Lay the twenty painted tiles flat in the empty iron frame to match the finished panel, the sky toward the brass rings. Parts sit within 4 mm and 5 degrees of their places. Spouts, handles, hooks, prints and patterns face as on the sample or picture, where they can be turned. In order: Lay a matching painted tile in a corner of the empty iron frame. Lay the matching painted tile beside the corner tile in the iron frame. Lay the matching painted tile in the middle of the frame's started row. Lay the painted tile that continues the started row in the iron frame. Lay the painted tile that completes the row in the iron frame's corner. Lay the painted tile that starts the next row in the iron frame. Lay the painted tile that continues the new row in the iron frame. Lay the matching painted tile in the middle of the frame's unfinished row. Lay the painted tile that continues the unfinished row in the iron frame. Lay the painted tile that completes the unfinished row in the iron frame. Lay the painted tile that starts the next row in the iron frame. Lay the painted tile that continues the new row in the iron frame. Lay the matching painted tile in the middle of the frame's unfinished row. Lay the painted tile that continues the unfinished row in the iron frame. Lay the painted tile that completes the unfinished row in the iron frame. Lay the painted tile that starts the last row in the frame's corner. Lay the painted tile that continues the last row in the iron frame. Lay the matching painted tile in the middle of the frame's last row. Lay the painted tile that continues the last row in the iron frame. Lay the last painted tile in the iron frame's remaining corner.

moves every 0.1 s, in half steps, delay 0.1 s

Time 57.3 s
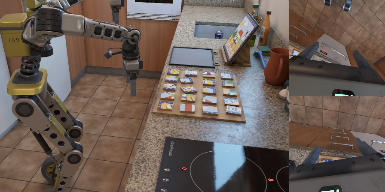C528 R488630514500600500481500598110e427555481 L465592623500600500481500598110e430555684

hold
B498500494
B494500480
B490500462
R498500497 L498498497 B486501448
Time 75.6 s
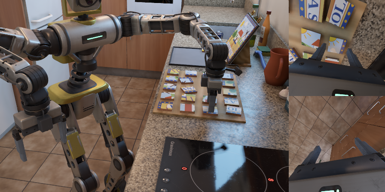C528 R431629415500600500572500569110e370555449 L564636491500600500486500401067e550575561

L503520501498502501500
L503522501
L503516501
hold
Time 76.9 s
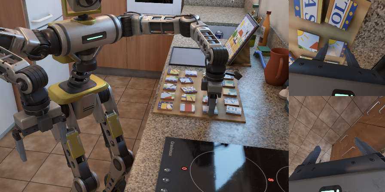C528 R431629415500600500572500569110e370555449 L565640491500600500486500401055e550577562

L503472515500498500500
L508478541500490500500
L512484576501480502500e518484574
L516490604501472502500e518486603
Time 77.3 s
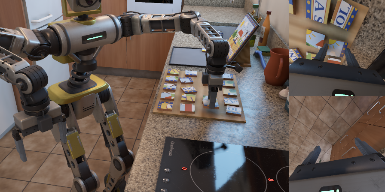C528 R431630415500600500572500569110e370555449 L566634495500600499489499401055e551574566

L519494619500468500500e512492617
L521498625500466500500
L523500629501466502500
L521500630501466502500
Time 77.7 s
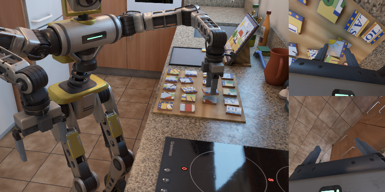C528 R431630415500600500572500569110e370555448 L570633521500600499513499401055e554572592

L522500627500466500500
L522502627502466499500
L522500627503466501500
L522500627501466502500
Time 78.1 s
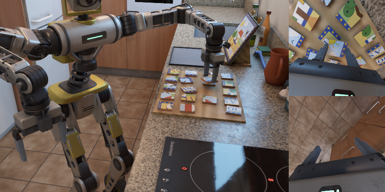C528 R431629415500600500572500569110e370555448 L575633549500600499539499408055e548577617

L522500627500466500500
L522500627500466500500
L522500627500466500500
L522500627502466499500
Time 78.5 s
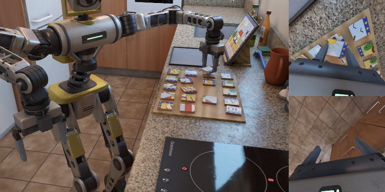C528 R431629415500600500572500569110e370555448 L580633578500600498561499421055e537584636

L519500627503466501500e449530543
L522500627501466502500e455530534
L522502627500466500500e460528526
L522504627502466499500
